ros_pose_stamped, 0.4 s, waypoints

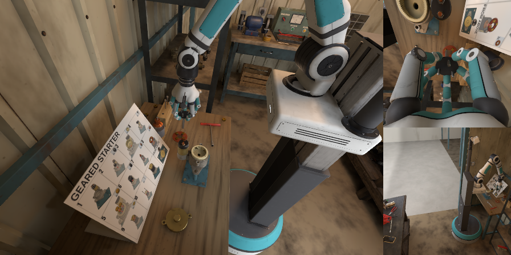R 475 105 1013, 1 -1 -100, 75 -67 1, 43, tips 0 -30 146, 28 -10 146, 18 23 147, -18 24 146, -29 -9 146. Camera 325 665 1498, 14 -70 -70, -96 -27 8
pose: {position: {x: 0.4751, y: 0.1046, z: 1.0133}, orientation: {x: 0.913, y: 0.408, z: 0.002, w: 0.006}}
gripper: {position: 0.0433}
thumb: {thumb_x: 0.0000, thumb_y: -0.0300, thumb_z: 0.1462}
index: {index_x: 0.0282, index_y: -0.0096, index_z: 0.1459}
middle: {middle_x: 0.0177, middle_y: 0.0234, middle_z: 0.1465}
ring: {ring_x: -0.0178, ring_y: 0.0236, ring_z: 0.1464}
little: {little_x: -0.0285, little_y: -0.0094, little_z: 0.1461}

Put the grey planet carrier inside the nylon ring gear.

pose: {position: {x: 0.3702, y: 0.1968, z: 1.0082}, orientation: {x: 0.977, y: 0.212, z: -0.002, w: 0.003}}
gripper: {position: 0.0287}
thumb: {thumb_x: 0.0000, thumb_y: -0.0136, thumb_z: 0.1386}
index: {index_x: 0.0072, index_y: -0.0016, index_z: 0.1359}
middle: {middle_x: 0.0017, middle_y: 0.0054, middle_z: 0.1345}
ring: {ring_x: -0.0028, ring_y: 0.0056, ring_z: 0.1354}
little: {little_x: -0.0071, little_y: -0.0018, little_z: 0.1356}
